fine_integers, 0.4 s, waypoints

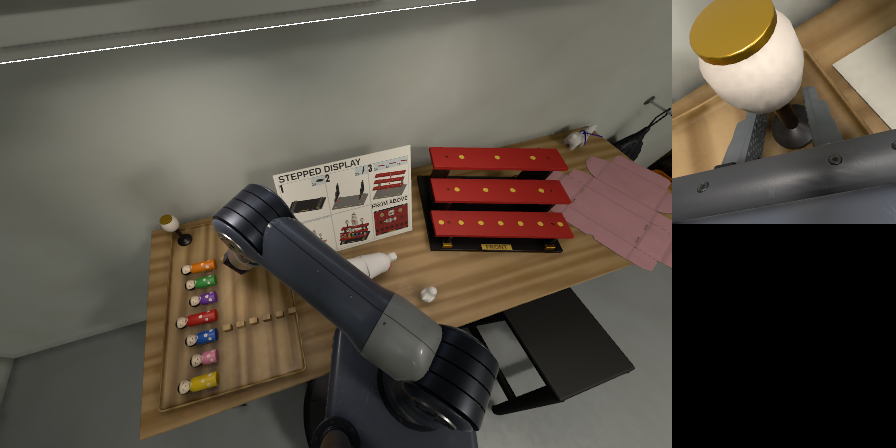R 481 461 48, 83 7 -56, 8 -100 0, 36. Base. Head 6 57. Camera 10 163 825, 54 6 -84, 10 -99 0
48108,46062,4841,-27367,-1114,-14542,3581,0,0,0,1050,9953

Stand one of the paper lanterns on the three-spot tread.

48166,46049,4853,-27361,-1114,-14548,187,3,2,0,1043,9951
